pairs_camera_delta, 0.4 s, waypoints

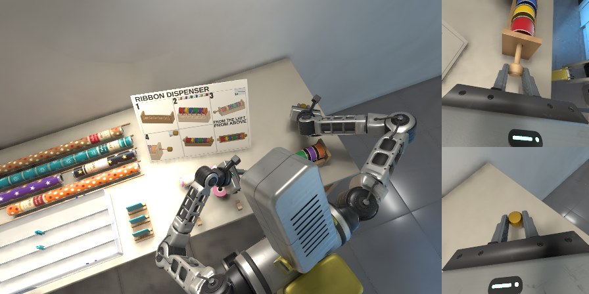R 347 -168 1289, 17 -44 88, 98 18 -10, 29. L 101 113 1150, 71 7 70, 35 83 -44, 28. Base. Camera 1145, -4 -44 -90

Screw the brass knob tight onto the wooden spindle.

R: position x=+25 y=+4 z=-66 rotation rx=-5.4 ry=-21.2 rz=+3.2 grip=-9 | L: position x=+0 y=+0 z=+0 rotation rx=+0.1 ry=+0.0 rz=-0.1 grip=-9 | base forward=+0 left=+0 turn_left=+0.0
